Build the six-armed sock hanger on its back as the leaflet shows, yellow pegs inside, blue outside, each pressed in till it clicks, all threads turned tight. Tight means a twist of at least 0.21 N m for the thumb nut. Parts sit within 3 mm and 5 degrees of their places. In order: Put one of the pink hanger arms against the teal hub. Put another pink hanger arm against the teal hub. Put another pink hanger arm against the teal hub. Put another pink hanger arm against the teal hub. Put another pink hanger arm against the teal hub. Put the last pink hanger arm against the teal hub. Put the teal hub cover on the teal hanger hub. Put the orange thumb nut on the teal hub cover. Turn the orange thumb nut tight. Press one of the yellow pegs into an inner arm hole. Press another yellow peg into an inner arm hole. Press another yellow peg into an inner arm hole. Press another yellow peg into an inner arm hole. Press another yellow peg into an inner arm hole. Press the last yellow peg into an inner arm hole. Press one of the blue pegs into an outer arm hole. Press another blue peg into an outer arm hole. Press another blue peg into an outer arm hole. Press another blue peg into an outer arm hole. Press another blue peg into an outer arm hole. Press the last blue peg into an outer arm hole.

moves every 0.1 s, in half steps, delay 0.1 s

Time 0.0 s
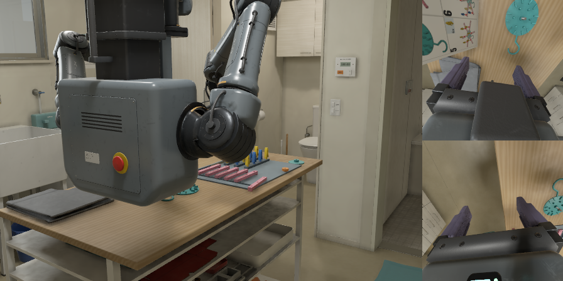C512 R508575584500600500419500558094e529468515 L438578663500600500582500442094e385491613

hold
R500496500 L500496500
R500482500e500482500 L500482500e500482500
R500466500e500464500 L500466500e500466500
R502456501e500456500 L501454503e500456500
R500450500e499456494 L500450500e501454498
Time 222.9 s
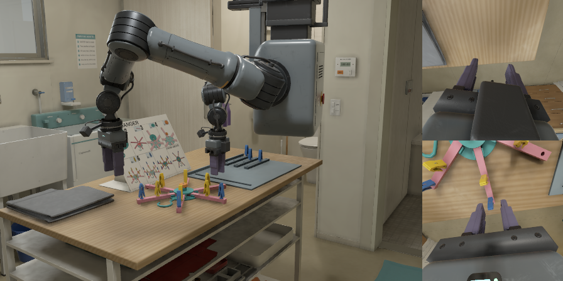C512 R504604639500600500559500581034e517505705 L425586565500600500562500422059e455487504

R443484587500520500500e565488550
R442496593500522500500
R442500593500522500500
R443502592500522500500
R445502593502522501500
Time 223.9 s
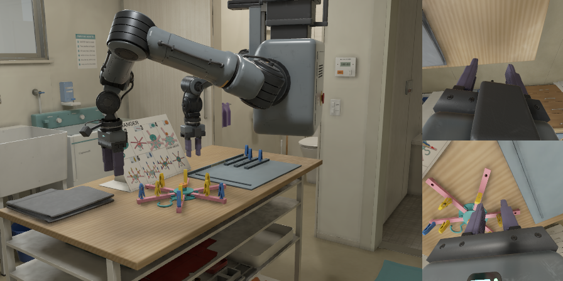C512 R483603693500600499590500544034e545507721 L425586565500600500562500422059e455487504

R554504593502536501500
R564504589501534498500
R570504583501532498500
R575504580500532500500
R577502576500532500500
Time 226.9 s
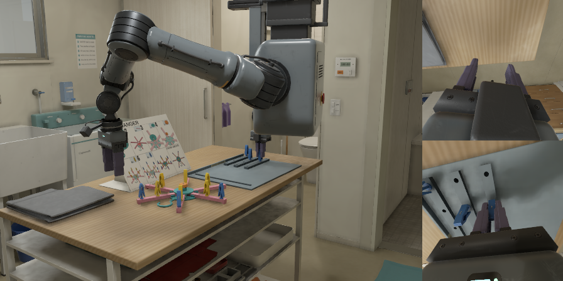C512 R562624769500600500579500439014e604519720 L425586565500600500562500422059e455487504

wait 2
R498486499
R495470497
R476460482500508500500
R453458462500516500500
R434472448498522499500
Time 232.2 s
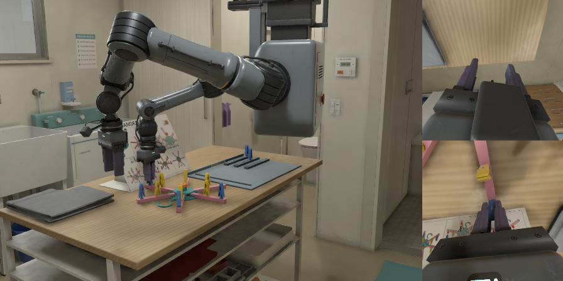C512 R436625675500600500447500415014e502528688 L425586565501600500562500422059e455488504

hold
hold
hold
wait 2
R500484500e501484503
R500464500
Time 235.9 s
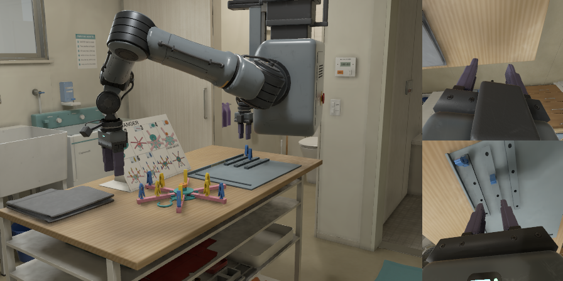C512 R544602774500600499575500434034e593518724 L425586565501600500562500422059e455487504

R530554520500490500500
R509538508
R502518501
R500506500
hold
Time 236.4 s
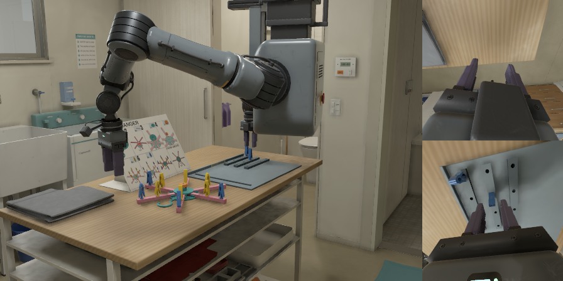C512 R550613778500600500579500439034e593520724 L425586565500600500562500422059e455487504

hold
R498526499
R498552499500500500466
R501552498
R500538500
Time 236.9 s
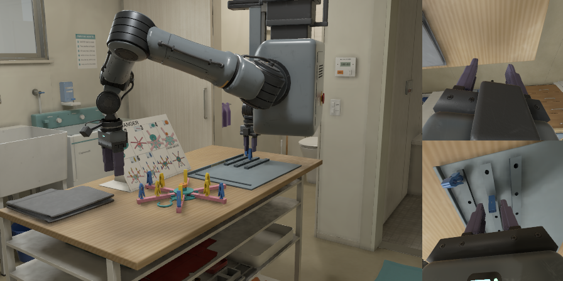C512 R550621777500600499579500439034e590520724 L425586565500600500562500422059e455487504

R500522500
R500506500
hold
hold
hold
hold
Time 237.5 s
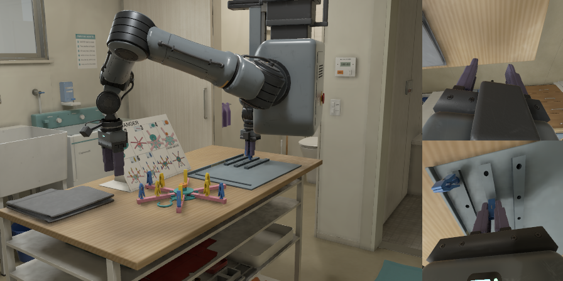C512 R550624777500600500579500439014e589520725 L425586565500600500562500422059e455487504

hold
R500486500
R496470495500498500500
R478460476500494500500
R458458454500490500500
R442470436500486500500
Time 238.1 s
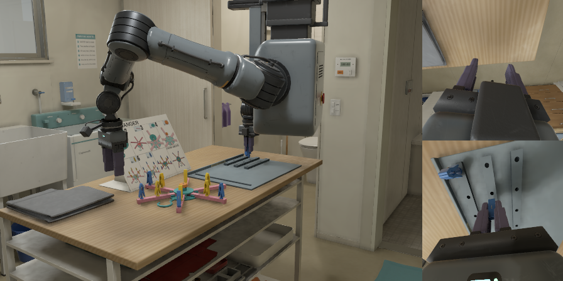C512 R545616772499600500582501442014e593520724 L425586565501600500562500422059e455487504

R434488426498484499500
R430496421498484499500
R430496421500484500500
R431496422500484500500
R431498419497484501500
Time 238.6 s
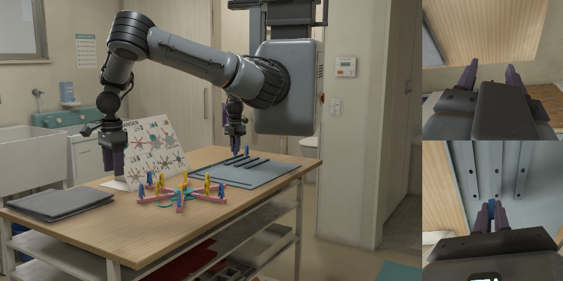C512 R528614753500600501589500454014e590519724 L425586565501600500562500422059e455487504

R430498421499482502500
R430498421500482500500
R431498422500484500500
R430496421499484502500
R430496421498484499500
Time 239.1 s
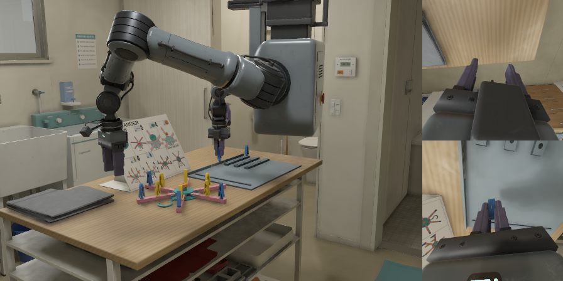C512 R508613732500600501595500469014e576515726 L425586565500600500562500422059e455487504

R430496421498484499500
R430496421499482502500
R431498422499482502500
R430498424500484500500
R430498424500484500500
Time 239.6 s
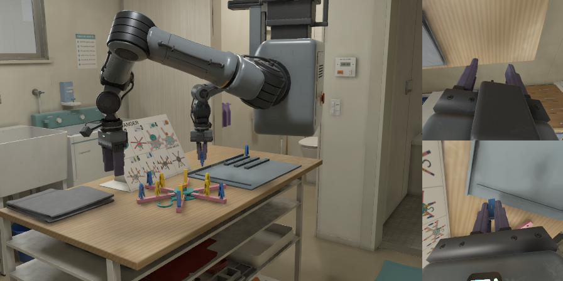C512 R486612708500600500599500487014e551513723 L425586565500600500562500422059e455487504

R435510427500484500500e419496471
R446522436500486500500e424500467
R464528460
R486530484499498502500
R498518496
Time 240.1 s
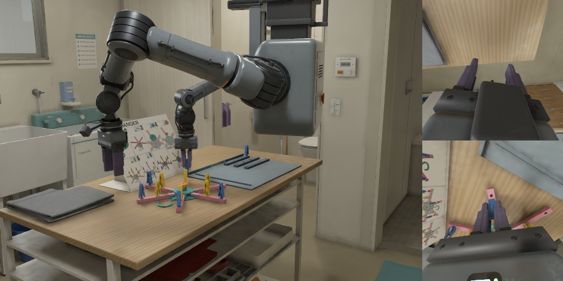C512 R473617694500600500600500496014e535513717 L425586565500600500562500422059e455487504

R500504500
R499500502
hold
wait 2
R499506504
R498514506
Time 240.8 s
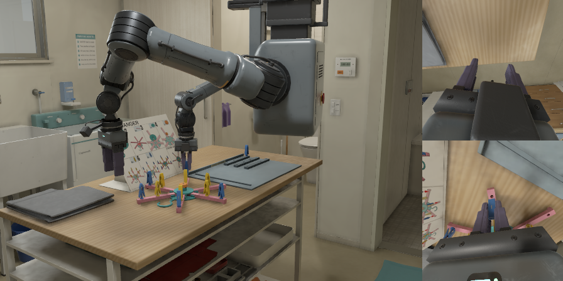C512 R473619694500600500600500497014e534515717 L425586565500600500562500422059e455487504

R499518504
R500516500
R501514498
R501514498
R503518499500498500500
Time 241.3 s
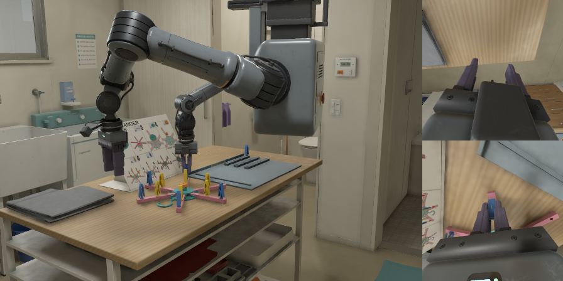C512 R473623695500600500600500497014e534517717 L425586565500600500562500422059e455487504

R503520499
hold
hold
hold
R500504500
R500500500500502500516
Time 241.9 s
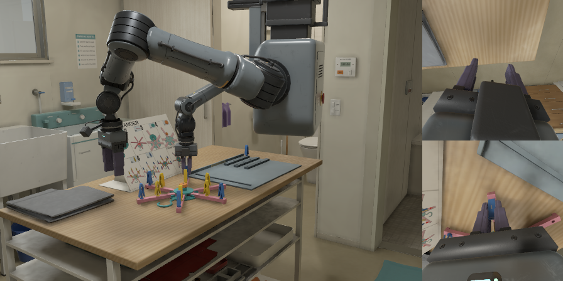C512 R473624695500600500600500498014e533518716 L425586565500600500562500422059e455487504

hold
R500500500500500500500
hold
hold
hold
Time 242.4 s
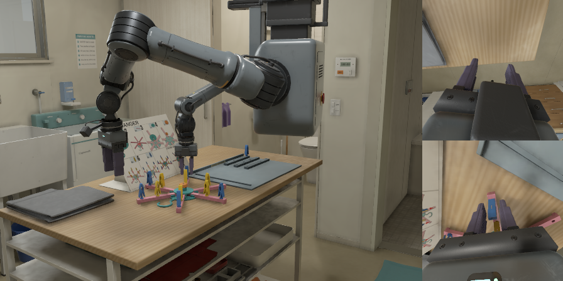C512 R473624695500600500600500497030e533518716 L425586565500600500562500422059e455487504

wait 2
R499484502
R501466503
R505438508
R512418518500502500504
R527418539500508500500
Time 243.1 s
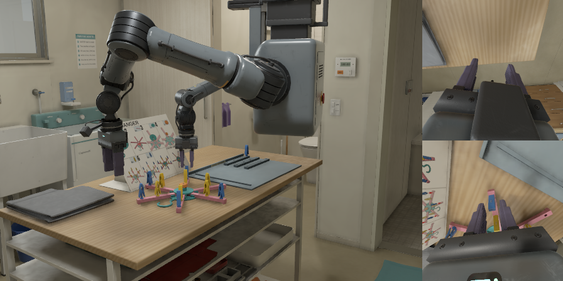C512 R474612697499600500600501496030e538512719 L425586565500600500562500422059e455487504

R540432559501512498500e561470523
R552458574499512497500e569482523
R558480583498514499500e572498521
R562494588500516500500e576506519
R561498590500516500500
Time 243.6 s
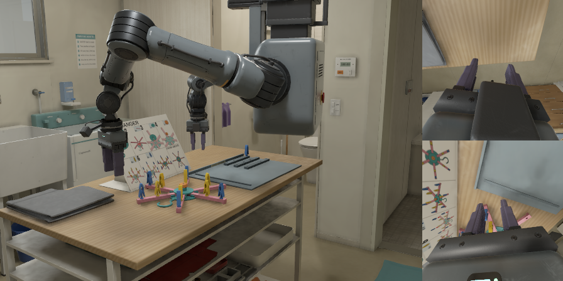C512 R489601718500600500599500483034e558509724 L425586565501600500562500422059e455487504

R562502588501514498500
R562502588501514498500
R559502589500516500500
R559500589500516500500
R561500590502516501500
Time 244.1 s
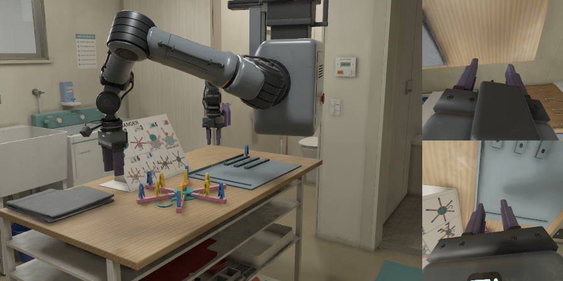C512 R507601742500600499595500469034e575513726 L425586565500600500562500422059e455487504

R562502588502514501500
R562502588501514498500
R559502589501516498500
R559502589500516500500
R562500588500516500500e499496497
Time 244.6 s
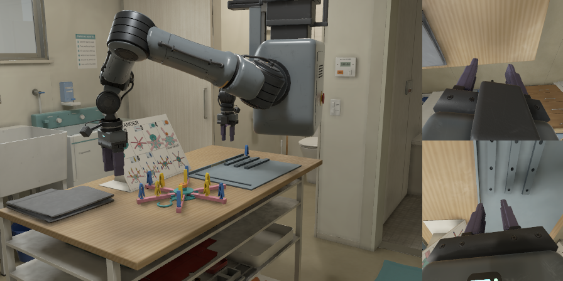C512 R523602764500600499590500457034e581515726 L425586565500600500562500422059e455487504

R561500590503514499500e490494501
R558500588503514499500e476498501
R560502587501516498500e455498499
R559508586500516500500
R549528575502512501500
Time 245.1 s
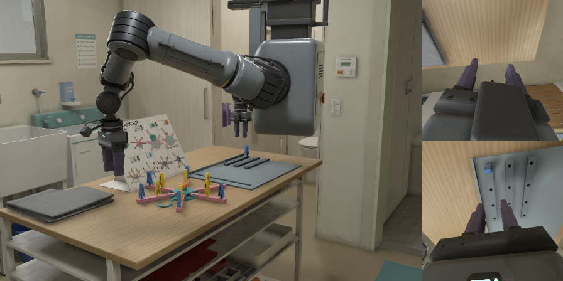C512 R542602791500600499582500443034e571515726 L425586565500600500562500422059e455487504

R538550558503510499500
R520550532
R505540510
R502522504
R497508501
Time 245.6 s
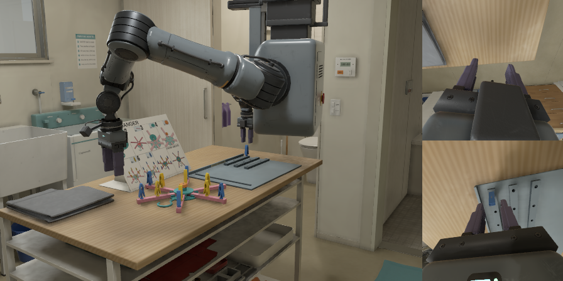C512 R548612799500600500579500439034e559525725 L425586565500600500562500422059e455487504

R497502501
hold
hold
hold
R498528499
R500552500500500500466
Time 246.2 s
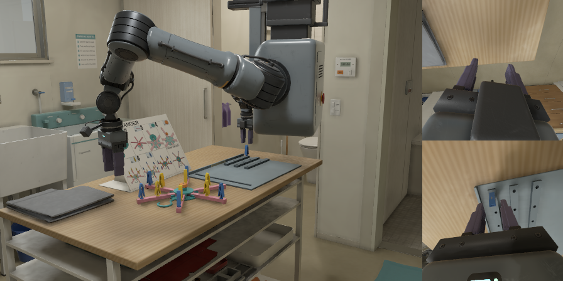C512 R547615799500600500579500439034e558527724 L425586565500600500562500422059e455487504

R501554498
R501540503
R499522502
hold
hold
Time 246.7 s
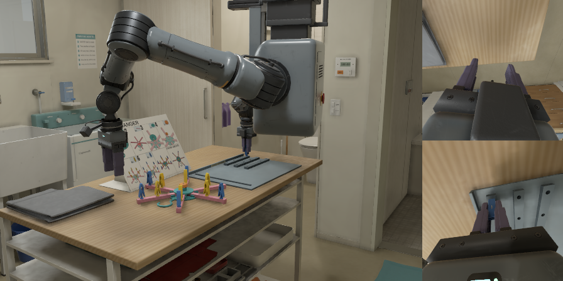C512 R547624798500600500579500439014e557533723 L425586565500600500562500422059e455487504

hold
hold
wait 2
R500486500
R499472497
R495464478500504500500
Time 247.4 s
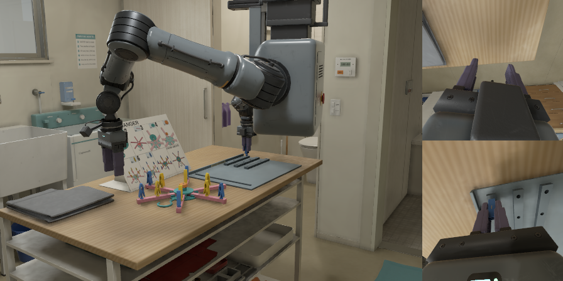C512 R547622799500600500579500439014e557532723 L425586565500600500562500422059e455487504

R487462451498506499500
R481468430498506499500
R475484414497506501500
R471492405499508502500
R471496402500508500500
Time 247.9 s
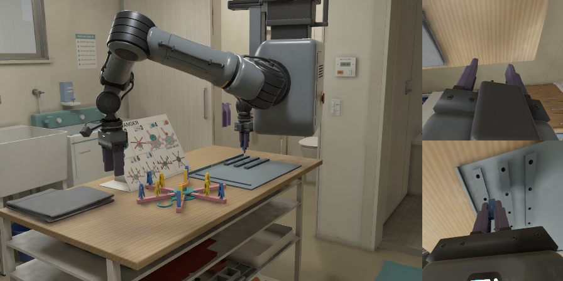C512 R542615782500600500576500435014e580520726 L425586565501600500562500422059e455487504

R472498400498510499500
R473500399497510501500
R473500399499510502500
R473500399497510501500
R470498399497510501500
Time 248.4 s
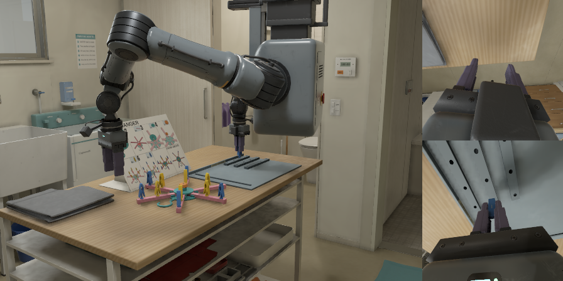C512 R534614754500600501569501428014e595520723 L425586565501600500562500422059e455487504

R472500400498510499500
R473500402498508499500
R471498402500508500500
R472498400500510500500
R473498402497510501500
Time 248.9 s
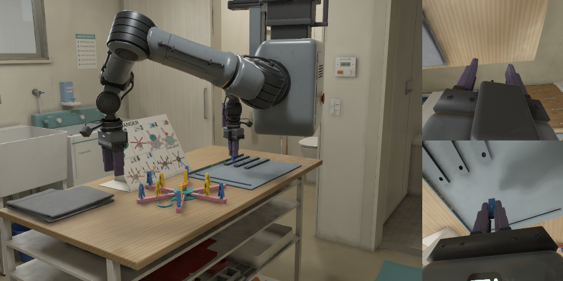C512 R525613727500600501563501422014e594520723 L425586565501600500562500422059e455487504

R472498400497508501500
R472498400498508499500e449494509 Le500500500
R473498402500510500500e439490510
R471496405500510500500
R473500402498510499500
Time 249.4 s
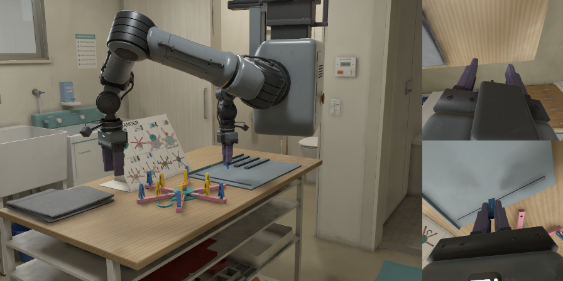C512 R516612697500600501554500416014e578518726 L425586565501600500562500422059e455487504

R472500400497510501500
R473506406499508502500
R476520415500508500500
R482528440e426508485
R492528471
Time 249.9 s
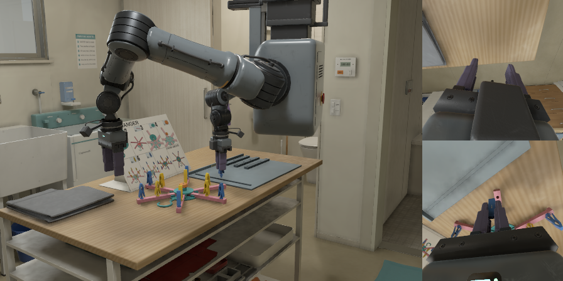C512 R509616673500600500548500412014e554520724 L425586565500600500562500422059e455487504

R499520494
R500510500
R498502499500502500500
R500500500
hold
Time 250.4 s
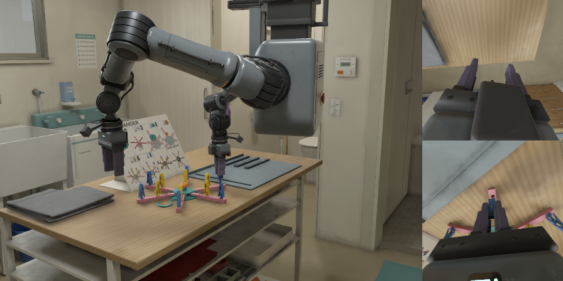C512 R509619672500600500547500412014e552521724 L425586565500600500562500422059e455487504

R502504501
R504512501
R506516499
R504516501
R502514501
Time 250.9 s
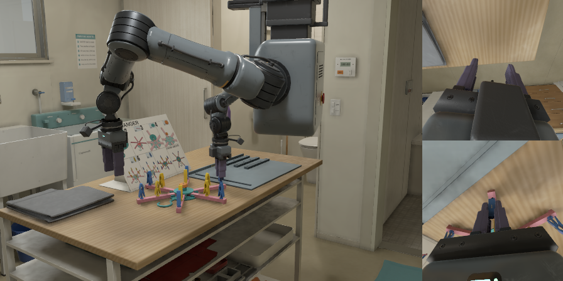C512 R510622672500600500547500412014e552522724 L425586565501600500562500422059e455487504

R500516500
R501518498
R503522499
R503520499
hold
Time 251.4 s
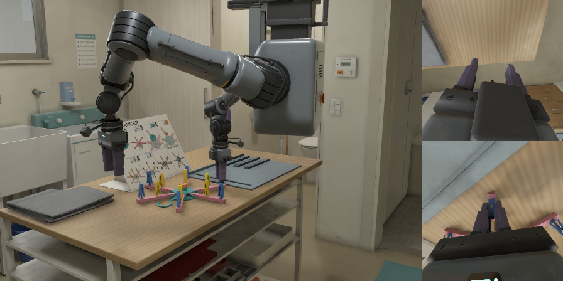C512 R510624672500600500547500412014e552524723 L425586565500600500562500422059e455487504

hold
R500508500
R500502500500500500516
hold
hold
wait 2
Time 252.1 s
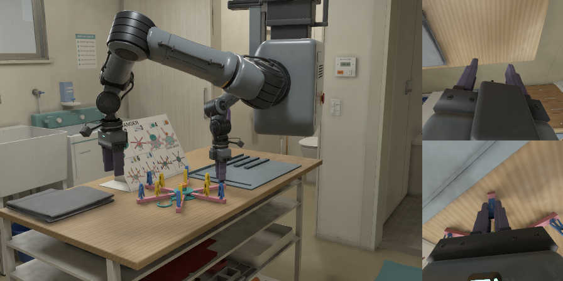C512 R510624672500600500547500412025e552524723 L425586565500600500562500422059e455487504

hold
hold
hold
R499486502
R499470502
R500448500
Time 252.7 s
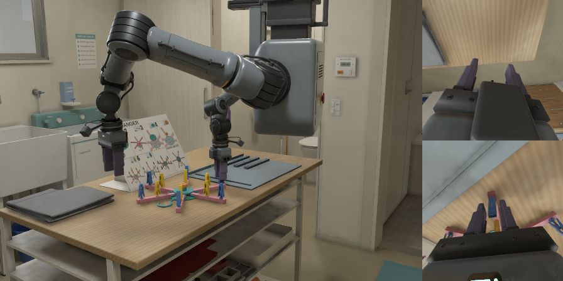C512 R510621672500600500547500412030e553523724 L425586565500600500562500422059e455487504

R498426499e509462504 Le500500500
R499412502e508440503 Le500500500
R496408502e509428501
R487408506e506428494
R474414511501500498530e501428491
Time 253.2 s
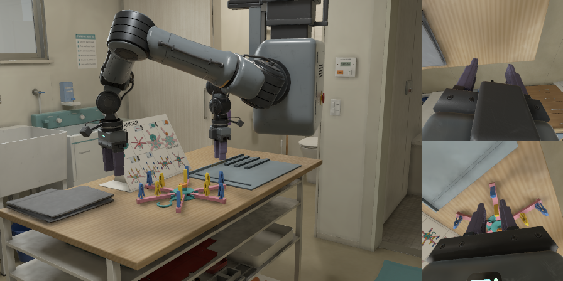C512 R508597673499600500547500412030e556507724 L425586565501600500562500422059e455487504

R453430522e490442489
R433446530498500499500e482446484
R425462535e473456483
R429472535e471476486
R449484524e476488489
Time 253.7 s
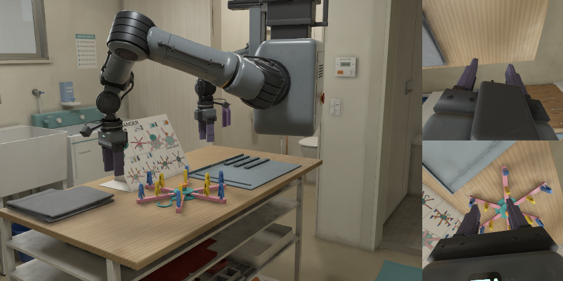C512 R491583681500600499547499412060e550494720 L425586565500600500562500422059e455487504

R470492514
R486496507
hold
hold
R500500500
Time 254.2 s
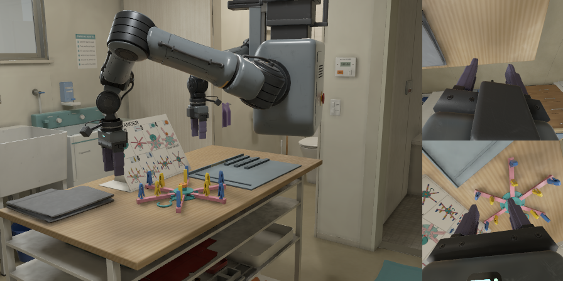C512 R487582683500600500547500412060e548493719 L425586565500600500562500422059e455487504

hold
hold
hold
hold
hold
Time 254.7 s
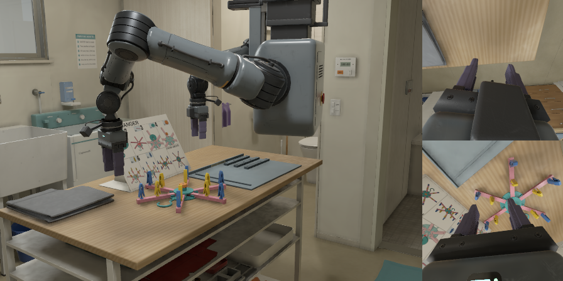C512 R487582683500600500547500412060e548493719 L425586565500600500562500422059e455487504

hold
hold
hold
hold
hold
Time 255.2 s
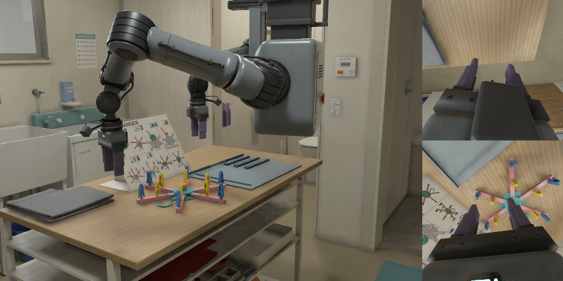C512 R487582683500600500547500412060e548493719 L425586565500600500562500422059e455487504

done
